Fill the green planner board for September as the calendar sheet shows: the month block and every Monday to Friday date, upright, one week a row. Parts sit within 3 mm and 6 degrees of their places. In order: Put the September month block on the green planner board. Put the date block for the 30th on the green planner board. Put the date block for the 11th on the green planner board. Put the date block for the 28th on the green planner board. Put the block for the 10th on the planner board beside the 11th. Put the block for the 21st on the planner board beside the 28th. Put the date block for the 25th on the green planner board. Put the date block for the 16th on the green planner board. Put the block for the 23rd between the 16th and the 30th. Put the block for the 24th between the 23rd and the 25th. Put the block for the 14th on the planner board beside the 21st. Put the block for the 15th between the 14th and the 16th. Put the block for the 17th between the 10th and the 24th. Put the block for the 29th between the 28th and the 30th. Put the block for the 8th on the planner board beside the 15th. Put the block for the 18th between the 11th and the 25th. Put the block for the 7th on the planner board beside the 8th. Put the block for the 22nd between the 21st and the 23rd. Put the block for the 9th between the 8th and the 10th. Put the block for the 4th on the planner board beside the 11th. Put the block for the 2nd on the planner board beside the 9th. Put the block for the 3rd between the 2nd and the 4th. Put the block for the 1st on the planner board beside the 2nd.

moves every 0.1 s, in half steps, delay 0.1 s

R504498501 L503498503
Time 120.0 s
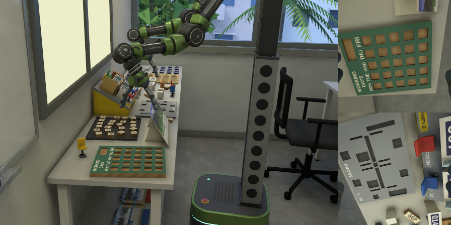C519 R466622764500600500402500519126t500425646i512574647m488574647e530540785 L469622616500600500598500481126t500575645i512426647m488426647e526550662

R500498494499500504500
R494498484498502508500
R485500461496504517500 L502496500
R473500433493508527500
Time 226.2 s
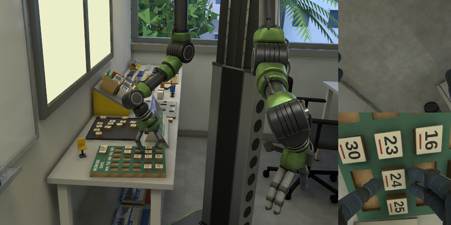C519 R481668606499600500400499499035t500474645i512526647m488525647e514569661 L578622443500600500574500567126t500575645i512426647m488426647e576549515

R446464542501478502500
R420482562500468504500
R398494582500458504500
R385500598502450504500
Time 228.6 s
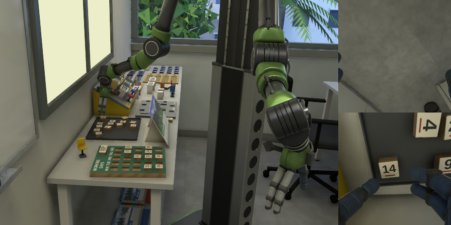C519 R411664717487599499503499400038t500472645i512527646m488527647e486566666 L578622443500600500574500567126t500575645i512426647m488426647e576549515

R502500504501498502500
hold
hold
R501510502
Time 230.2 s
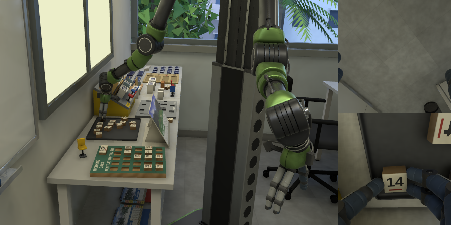C519 R411673718486599499505500400028t500478646i512522647m488522647e479563670 L578622443500600500574500567126t500575645i512426647m488426647e576549515

R501480502t500512496i500494498m500492497
R503456501i500493498
R505436496500502500500i500492498m500491498
R510432483499510498500
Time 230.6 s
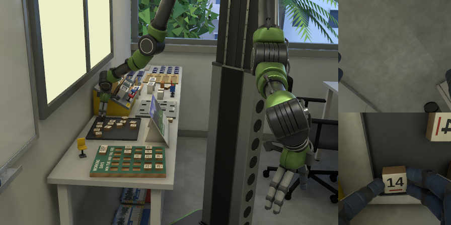C519 R410670718486599499505500400026t500479645i512522646m488521646e481564669 L578622443500600500574500567126t500575645i512426647m488426647e576549515

R516442465497520497500
R529464434494540496500
R540484403491560495500
R550494377491576493500
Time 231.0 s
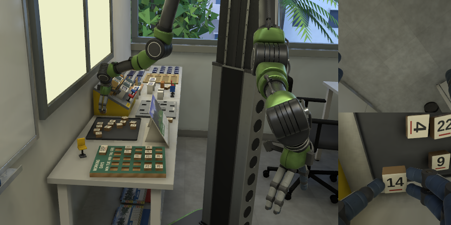C519 R413660712487599499493499400025t500479645i512522646m488521647e490567663 L578622443500600500574500567126t500575645i512426647m488426647e576549515

R555498362491586493500
R561498355492590490500
R562500353492592490500
R562500353492592490500
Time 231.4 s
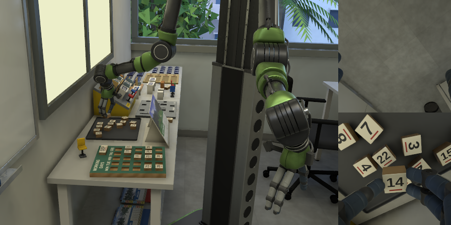C519 R422659690490600500448495415025t500479645i512522646m488521647e495568658 L578622443500600500574500567126t500575645i512426647m488426647e576549515

R562500353492592492500
R562500354492592497500
R562498354490592502500
R564500354489592500500
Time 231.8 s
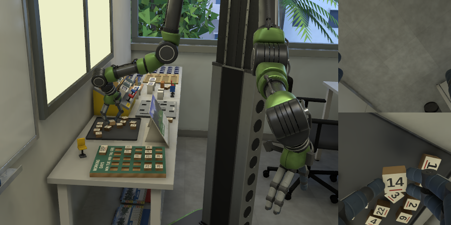C519 R431659667493600501415495448025t500479645i512522646m488521647e500569655 L578622443500600500574500567126t500575645i512426647m488426647e576549515

R564498352490594496500
R562500353493594488500
R559500351496594480500
R559500352498594479500
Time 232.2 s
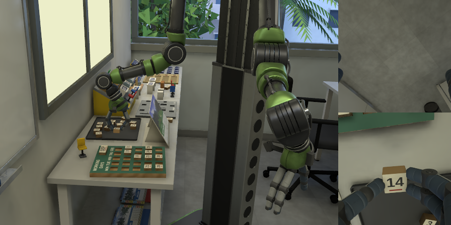C519 R443659639494600501400494507025t500479645i512522646m488521647e506569654 L578622443500600500574500567126t500575645i512426647m488426647e576549515

R559498352499594483500
R562498353501594487500
R561498351501594491500
R564498352502594490500
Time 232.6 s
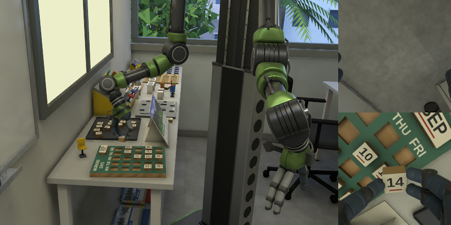C519 R453659613505600502418503558025t500479645i512522647m488521647e508569655 L578622443500600500574500567126t500575645i512426647m488426647e576549515

R562498353503594492500
R558498354503592492500
R555500362504586494500
R545510386502572495500
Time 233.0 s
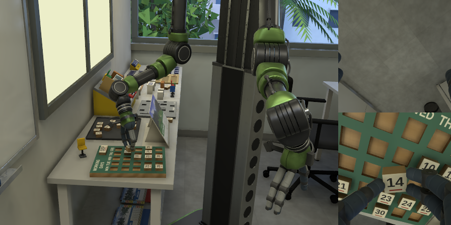C519 R463659588510599503460502592025t500479645i512522647m488521647e510569656 L579622443500600500574500567126t500575645i512426647m488426647e576549515

R533520414500554496500
R520532450501534497500
R508534477
R501526493
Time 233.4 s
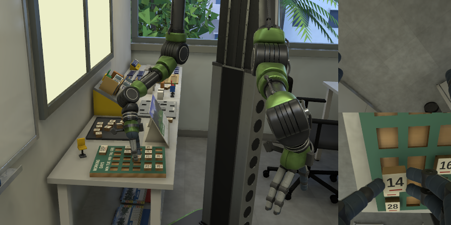C519 R470662572514599501494500600025t500479645i512522647m488521647e507569652 L578622443500600500574500567126t500575645i512426647m488426647e576549515

hold
hold
hold
Rt500509498i500492497m500491497
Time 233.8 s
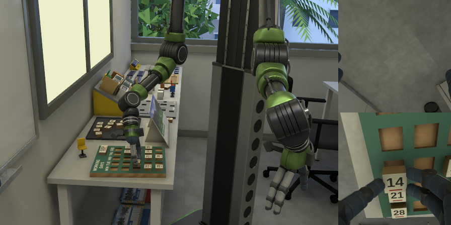C519 R470665571514599501496500600025t500479645i512522647m488521647e506569650 L578622443500600500574500567126t500575645i512426647m488426647e576549516

hold
R501502502
R501508502503496501500
R501512502
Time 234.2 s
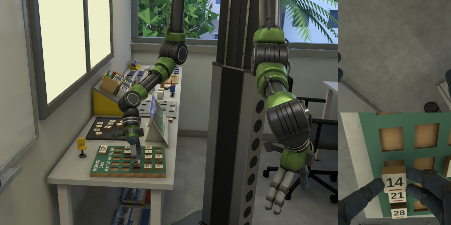C519 R470665571514599501496500600025t500479645i512521646m488521646e506569650 L578622443500600500574500567126t500575645i512426647m488426647e576549516

R501518502503496501500
R500520504
R499518503500498500500
R499514503
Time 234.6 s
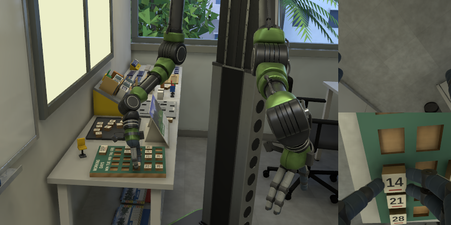C519 R470668571513599503494498600025t500479645i512521646m488521646e504569648 L578622443500600500574500567126t500575645i512426647m488426647e576549516

R501512502
R502510504
hold
hold
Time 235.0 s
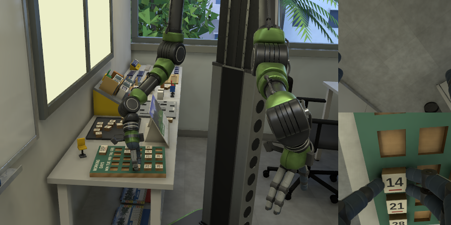C519 R470671571514599503494498600025t500479645i512521646m488521646e503569647 L578622443500600500574500567126t500575645i512426647m488426647e576549516

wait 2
R499500503
Rt500507497i500495498m500494498
Rt500502499i500498499m500498499
Rt500499500i500501500m500501500
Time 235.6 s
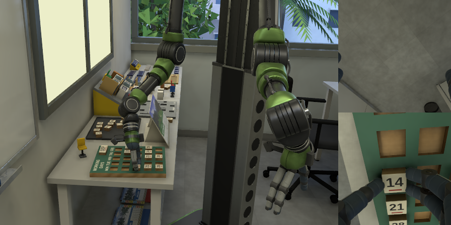C519 R470671571514599503494498600026t500479645i512522646m488521646e503569647 L578622443500600500574500567126t500575645i512426647m488426647e576549516

Rt500498500i500502500m500502500
Rt500497500i500503500m500503500
hold
R501496502t500498500i500501500
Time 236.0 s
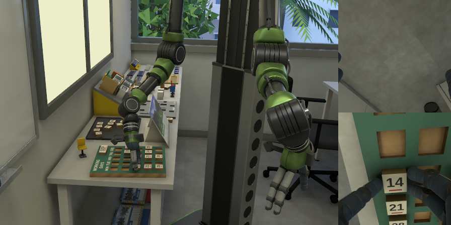C519 R470671571514599503494498600031t500476645i512524646m488524646e503569647 L578622443500600500574500567126t500575645i512426647m488426647e576549516

R501486502
R501472502t500497500i500502500m500503500
R497454508500502500500
R492444516501506502500m500502500
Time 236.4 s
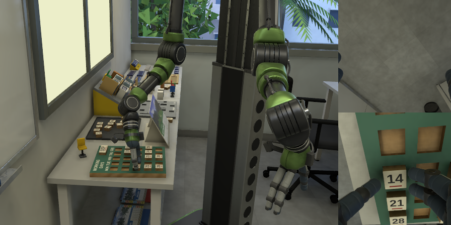C519 R470668571514599503494498600035t500473645i512526646m488526646e504569648 L578622443500600500574500567126t500575645i512426647m488426647e576549516

R480452539503518501500
R464470565503528503500
R446488594504542505500
R433496615505550507500
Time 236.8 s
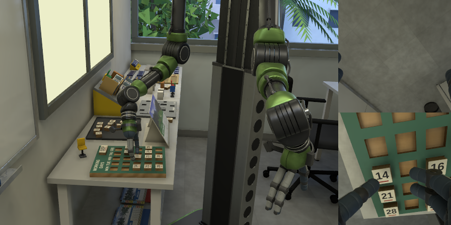C519 R466661578513599503505497600038t500472645i512527646m488527646e509569654 L578622443500600500574500567126t500575645i512426647m488426647e576549516

R426500629505558507500
R422502635507560506500
R423504637507562506500
R423504637506560508500
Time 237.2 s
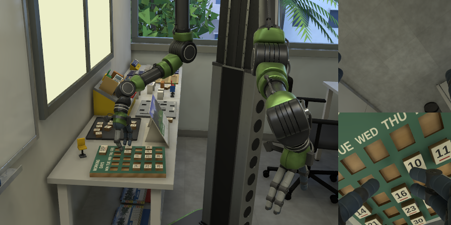C519 R455661596511599501534495594038t500472645i512527646m488527646e517569661 L578622443500600500574500567126t500575645i512426647m488426647e576549515

R421504637506560508500
R420502635506560508500
R421502637505562507500
R421504637505562507500
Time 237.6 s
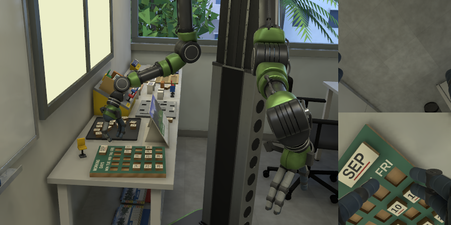C519 R440661622507600500568495573038t500472645i512527646m488527646e522568660 L578622443500600500574500567126t500575645i512426647m488426647e576549515

R421504637505562507500
R419504638505562507500
R421502637503560507500
R420502635503560507500
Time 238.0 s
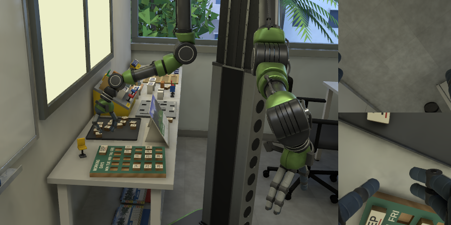C519 R426662644504600500590496543038t500472645i512527646m488527646e519569655 L578622443500600500574500567126t500575645i512426647m488426647e576549515

R426504629502558506500
R432506617502552506500
R448510589502540504500
R465512560502526504500
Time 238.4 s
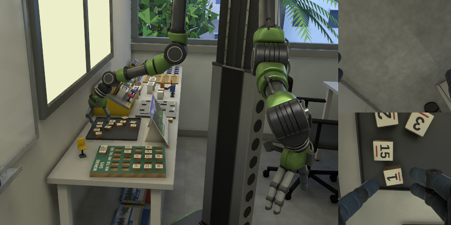C519 R414663665501600499599499512038t500472645i512527646m488527646e509569655 L578622443500600500574500567126t500575645i512426647m488426647e576549515

R483510531
R494506516
hold
hold
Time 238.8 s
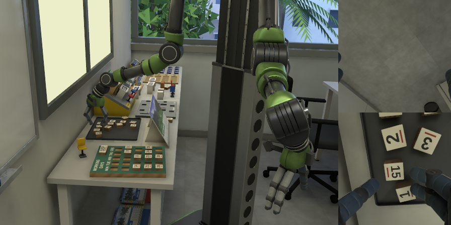C519 R411664671500600500600500504038t500472645i512527646m488527646e504569656 L578622443500600500574500567126t500575645i512426647m488426647e576549515

hold
R501510502
R501522502
R501532502
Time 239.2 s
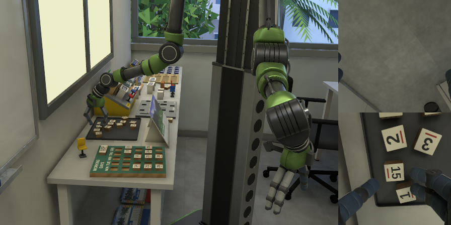C519 R411665671500600500600500504038t500472645i512527646m488527646e503569656 L578622443500600500574500567126t500575645i512426647m488426647e576549515

R501536502
R501532502
R499526503t500504500i500497500m500496500
R501518502i500496500m500495500
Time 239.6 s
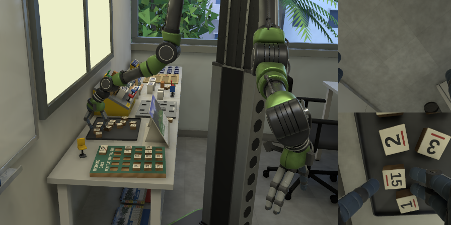C519 R411671671500600500600500504038t500472645i512527646m488527646e500569657 L578622443500600500574500567126t500575645i512426647m488426647e576549515

R501512502t500504500
Rt500504500i500496500m500495500
Rt500504500i500496500m500495500
Rt500501500m500499500
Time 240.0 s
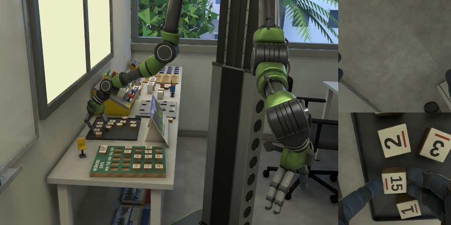C519 R411673671500600500600500504028t500477645i512522646m488522647e498569657 L578622443500600500574500567126t500575645i512426647m488426647e576549515

R501498502t500502499i500500501m500499499
R501486502t500506498i500497499m500496498
R500470500500498500500t500510497i500494498m500492498
R502446499t500510497i500492498m500491498
R507428495500492500500t500510497
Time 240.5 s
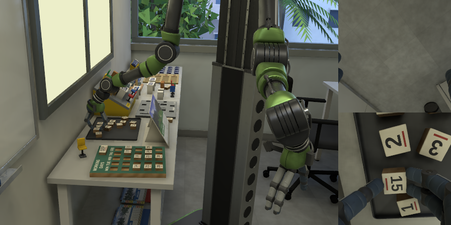C519 R411671671500600500600500504026t500478645i512522646m488521646e500569657 L578622443500600500574500567126t500575645i512426647m488426647e576549515

R516434480500478500500i500492498
R528454462500460500500
R545476436499434498500
R559490414499410498500
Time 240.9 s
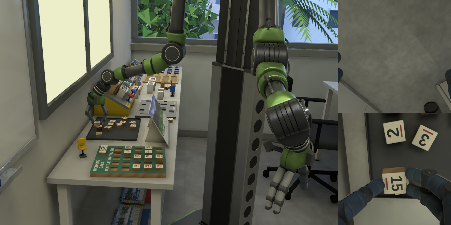C519 R413660668500600500599500515026t500479645i512521646m488521647e508569655 L578622443500600500574500567126t500575645i512426647m488426647e576549515

R571496396500394500500
R576498388498384501500
R579498384498380501500
R579500382497378499500
